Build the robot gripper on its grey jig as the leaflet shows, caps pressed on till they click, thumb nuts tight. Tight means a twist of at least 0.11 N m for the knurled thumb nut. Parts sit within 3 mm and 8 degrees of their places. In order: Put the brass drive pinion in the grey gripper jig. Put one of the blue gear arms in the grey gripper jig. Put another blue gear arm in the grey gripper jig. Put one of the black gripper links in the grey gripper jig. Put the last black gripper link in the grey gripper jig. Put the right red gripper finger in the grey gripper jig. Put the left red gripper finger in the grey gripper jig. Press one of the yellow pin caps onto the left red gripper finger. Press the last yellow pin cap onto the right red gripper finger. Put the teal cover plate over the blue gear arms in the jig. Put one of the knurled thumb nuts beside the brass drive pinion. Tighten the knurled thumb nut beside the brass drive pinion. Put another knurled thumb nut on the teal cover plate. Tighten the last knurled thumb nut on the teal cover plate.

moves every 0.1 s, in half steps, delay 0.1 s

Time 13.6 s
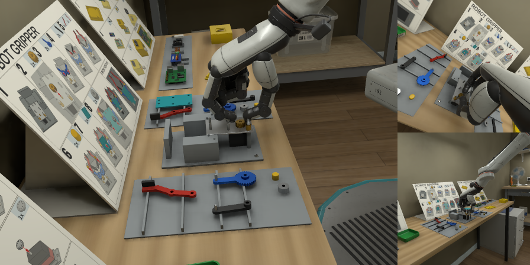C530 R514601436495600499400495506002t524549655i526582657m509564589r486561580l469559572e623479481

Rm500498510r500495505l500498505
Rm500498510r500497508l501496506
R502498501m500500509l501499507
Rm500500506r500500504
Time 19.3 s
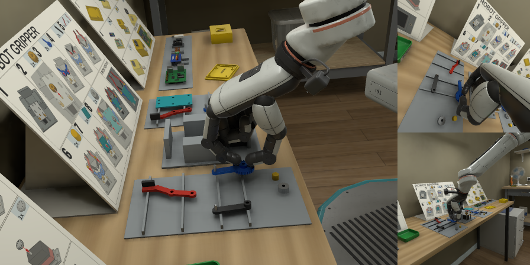C530 R512605408499600501404499529000t524550655i527577657m509563590r486560580l469559573e608488461

R491458566498468499500t501508496i501493496r500501499
R489460574497466496500t501509496i501492496
R490466572497470496500t501510495i501491495
R490474563498474499500t501511495i502490494
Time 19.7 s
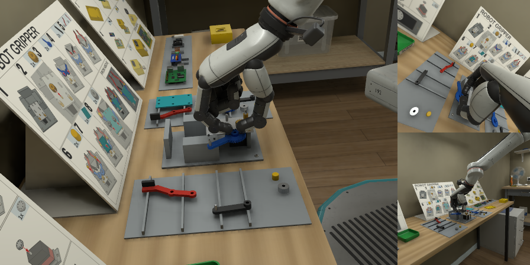C530 R510597422501600500400501505000t524551655i526577657m509564589r486561580l469559572e615482474

R492484551500480500500
R494494540500484500500
R497502526500488500500
R498508515500494500500
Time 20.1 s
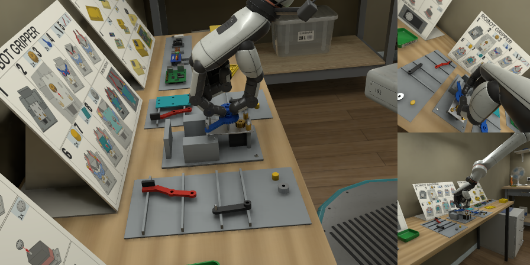C530 R508595432501600500400501490000t524551655i526577657m509564589r486561580l469559572e619480480

R501506507500498500500
Rt501509496i501491495
Rt501506497i501494497
Rt501505497i501495497
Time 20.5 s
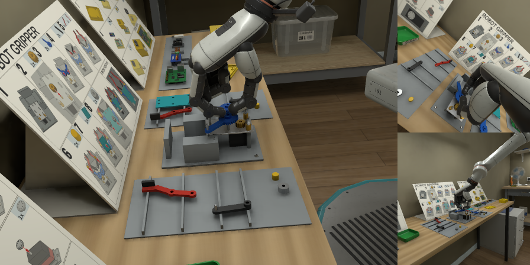C530 R508596433501600500401501488000t524551655i526577657m509564589r486561580l469559572e619480481

hold
hold
Rt501505498
hold
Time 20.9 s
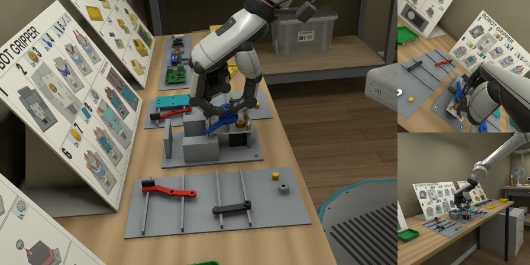C530 R508596433501600500401501488000t524550655i526577657m509564589r486561580l469559572e619480481

R503500499
hold
R502498501
hold
R498500503495500504500
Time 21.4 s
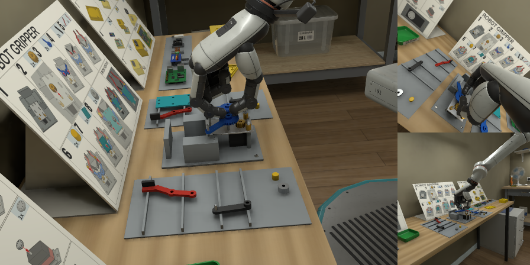C530 R508596432501600500401501488000t524550655i526577657m509564589r486561580l469559572e619480481

R500504504489504512500
R503506504484506516500
R505504503
R503504502
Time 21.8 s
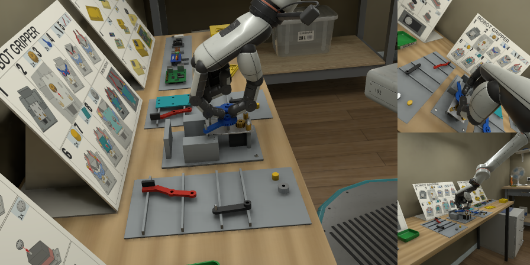C530 R507597433494600493401493491000t524550655i526577657m509564589r486561580l469559572e621479482

R502506501499500502500
R502508501
R502506501
R502506501
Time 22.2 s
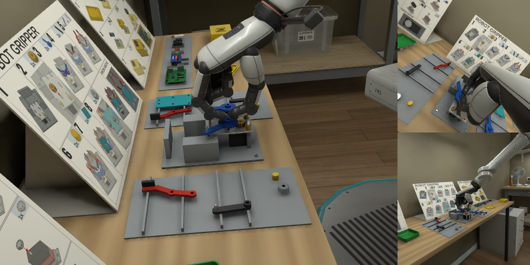C530 R508598432492599491401491491000t524550655i526577657m509564589r486561580l469559572e621479482

R502506501
R502508501
R501508503
R502506501
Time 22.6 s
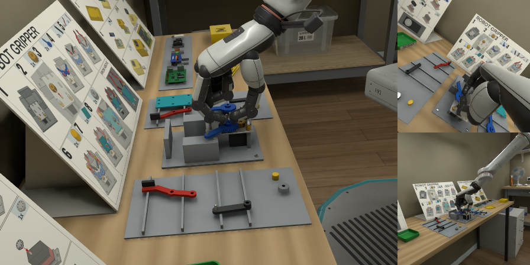C530 R508600433492599492401491491000t524550655i526577657m509564589r486561580l469559572e620479482

R502502501
hold
Rt501507497i502494496
Rt501508497i502492496
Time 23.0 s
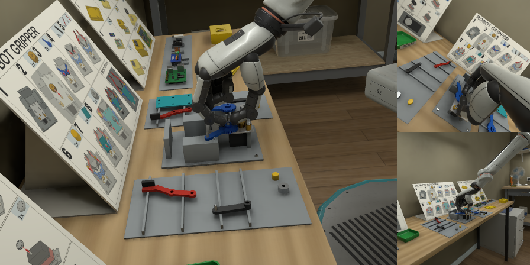C530 R508601433492599492401491491000t524551654i526577657m509564589r486561580l469559572e619479481

Rt501509496i502491495
R500498500t501510496i501490495
R500496500t501508497i501492496
Rt500503499i500497499
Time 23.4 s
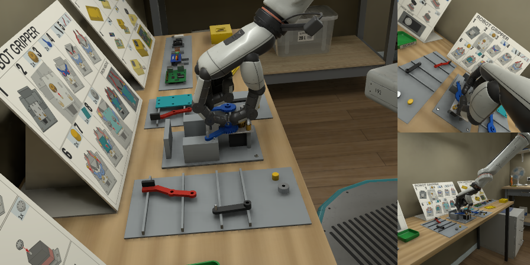C530 R508601433492599492401491491000t524551654i527577657m509564589r486561580l469559572e619479481

Rt501499500i501501500
Rt500498500i500502500
Rt500497500i500503500
Rt500497500i499506500m500499504r500499502l500499502
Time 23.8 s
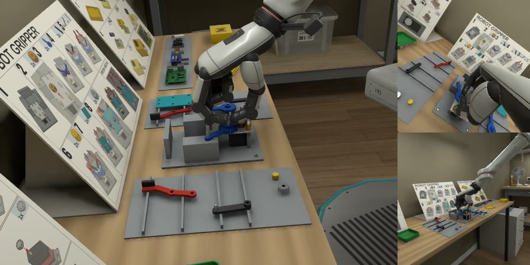C530 R507601432492599492401491491000t524550655i527578657m509564589r486561580l469559572e620479481

Rt500499500m500498509r500496505l500500504
Rt501501500i499503499m500497511r500498508l500499505
Rm500500509r500499505l502496506
Rm500501507r500500503l501497507
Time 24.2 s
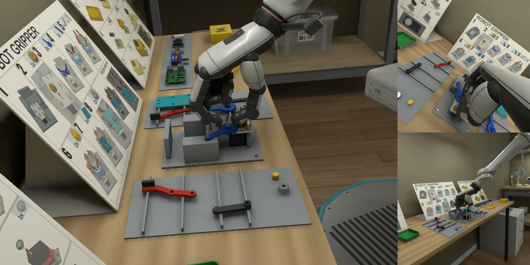C530 R507601432492599492401491491003t524548655i526584657m509561598r486557585l468559576e620479481

Rm500500503r500500503l501499505
Rm500500503r500500503l501500503
Rr500500503l501500502
R501498503t500497500i500503500r500500503
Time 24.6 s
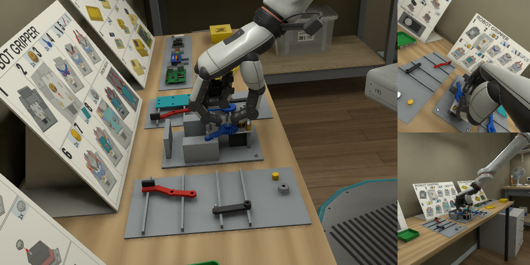C530 R507601432492599492401491491003t525549655i525584657m509561604r486558590l470556583e620479481

R502492505500504500500r500500503
R502484513501508498500t500498500
R505482528503512499500
R507482545504520497500
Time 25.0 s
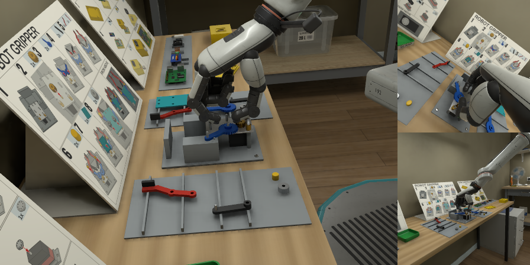C530 R508599434492599492401492494007t524546655i526587657m509562606r486557593l470556585e621479482

R509486562502528497500
R509490574502532497500
R508496580505534496500
R509500578506534494500
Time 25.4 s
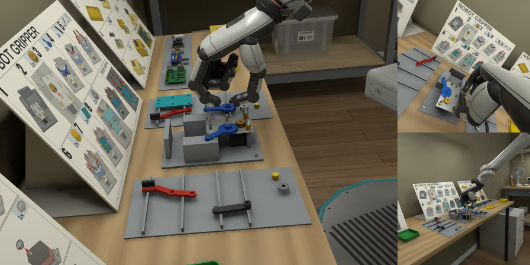C530 R509597446493600495401494513007t524546655i526587657m509562606r486557593l470556585e625478485

R511508579506536494500
R510512577505534496500
R507518570503532495500
R506522560503528495500
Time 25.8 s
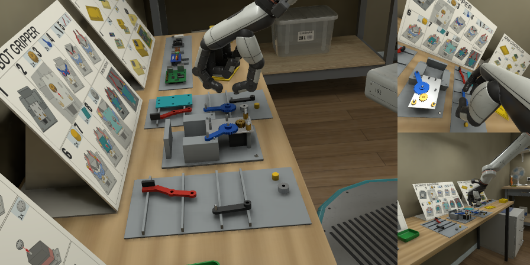C530 R511598464496600498408497538007t524546655i526587657m509562606r486557593l470556585e626478486

R505526544505522496500
R503526527504518497500
R501520514503512499500
R500512504501506498500
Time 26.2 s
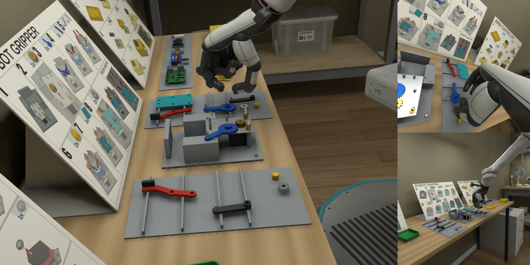C530 R512603474499600500416499554007t524546655i526587657m509562606r486557593l470556585e622479485

hold
R502500501
R502500501
hold
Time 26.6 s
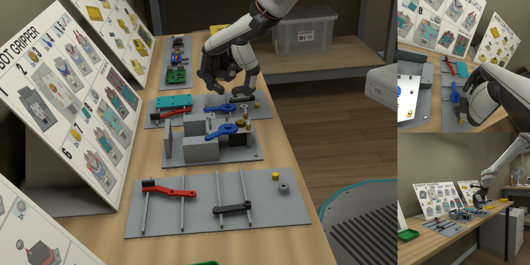C530 R512605474500600500417500556007t524546655i526587657m509562606r486557593l470556585e621479485

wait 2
R499504497
R497510494
R496514491
R496516491
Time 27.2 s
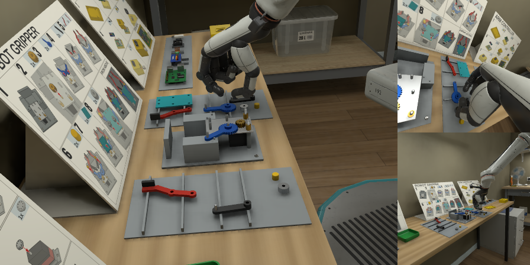C530 R512606473500600500417500556007t524546655i526587657m509562606r486557593l470556585e619479484

R498516495
R501512498
R500506500
R500504500
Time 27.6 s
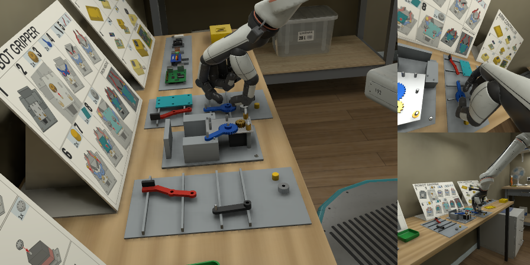C530 R511610472500600500417500556007t524546655i526587657m509562606r486557593l470556585e616480483

hold
R502500501
Rt500504500i500497500
Rt500506500i500495500
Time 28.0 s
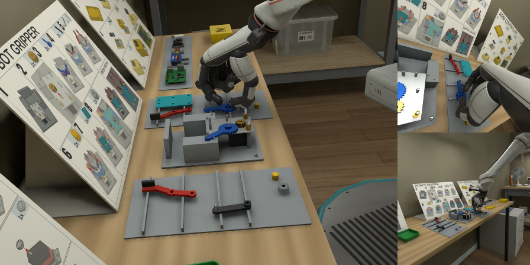C530 R511611472500600500417500556007t525546655i526587657m509562606r486557593l470556585e616480483

Ri500495500
Rt500503500i500495500
Rt500502500i501495500
Rt500503500i501495500
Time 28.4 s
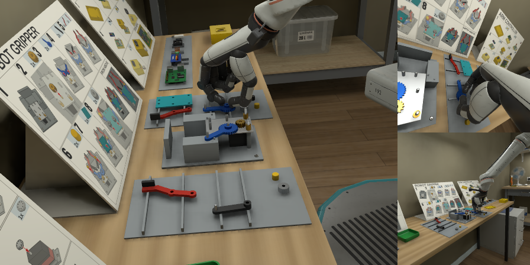C530 R511611472500600500417500556000t525552655i526581657m509562605r486557593l470556585e616480483

Rt500499499i500499499
Rt500503497i500496497m500500498r500500499l500500499
Rt501508496i501493496m500499495r500500496l500500496
Rt502510495i502491495l501500496
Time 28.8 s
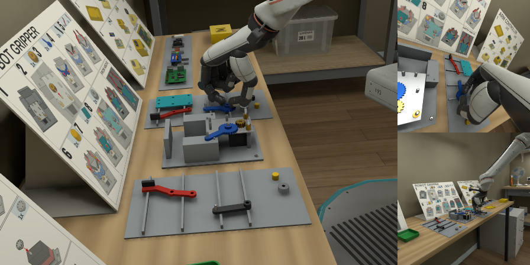C530 R511611472500600500417500556000t524552654i526579656m509562604r486557593l470556584e616480483

Rt501509496i501493496m500500495r500500496l501501496
Rt501506498i501495498m500500495r500500496l501501496
Rt501505498i501496498m500500496r500500496
Rm500500496r500501496l500501497
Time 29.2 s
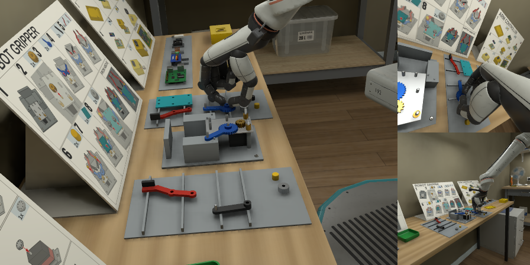C530 R511611472500600500417500556000t525552655i526579657m509561597r486557587l470557578e616480483

Rt500505498m500500496r499501496l500501497
Rm500500496r499501496l500501497
R501494498m500501496r499501497l500501497
R501486494500504500500
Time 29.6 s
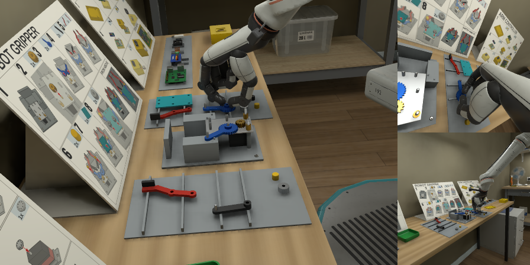C530 R511610472500600500417500556000t525552655i526580657m509561592r486558582l469558574e616480483

R501478487500510500500m500502498r500502498l500501498
R499472477499514502500i501495498
R496464461499522502500t501506497i501494497r500502499
R498462446500528500500t501507497i501493497
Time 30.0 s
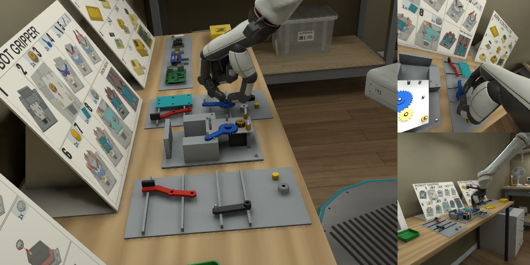C530 R511605468499600500423499563000t525552655i526580657m509563589r486560580l469559572e617480482

R497462432500532500500t501508496i501492496
R496464425500534500500t501509495i501491495
R497472427500532500500t501510495i502490494
R496480436500528500500
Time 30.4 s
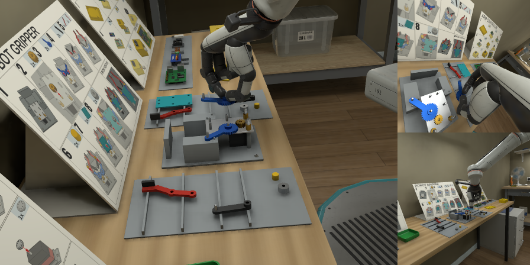C530 R510597453497600500441498580000t525552654i526579657m509564589r486561580l469559572e613482476

R497490448498524499500
R498496458497518501500
R498504474498512499500
R500508488498506499500
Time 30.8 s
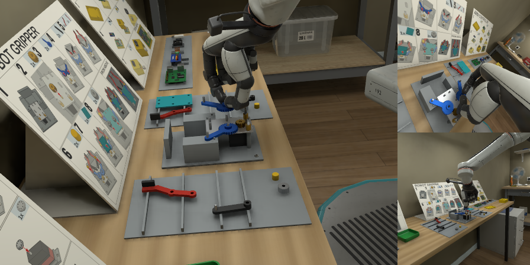C530 R509595442497600500455498589000t525552655i526579657m509564589r486561580l469559572e607486468

hold
R501500503t501509496i501491495m500501499
R501498503t501505498i501494497r499501499
Rt501504498i501495497
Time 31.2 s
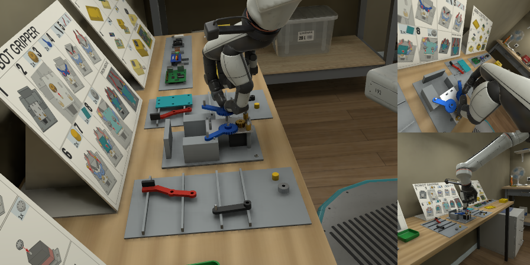C530 R509597441497600500456499590000t524552655i526579657m509564589r486561580l469559572e605487467

R502498501500502500500
R502500501503502502500
R502502501506500501500i501496498
R504504500504500500500
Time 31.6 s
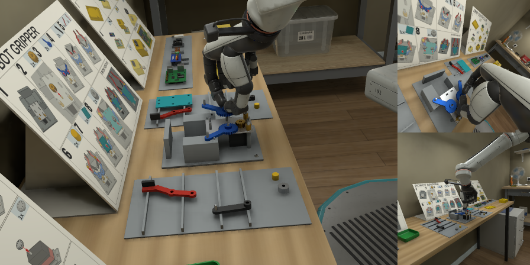C530 R509597441497600502457497590000t525552655i526579657m509564588r485561579l469559572e605487466

R502504501
R502504501
R501506503
R501508503
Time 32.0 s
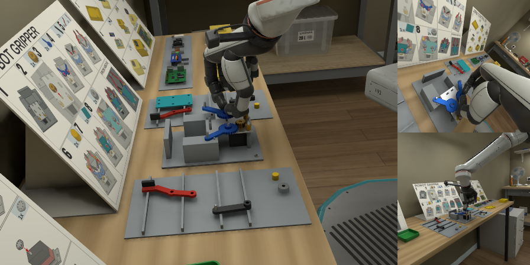C530 R509598441497600503457496590000t525552655i526579657m509564588r485561579l469559572e604488465

R501508503
R502506501
R502506501
R502508501t501506497i501495497
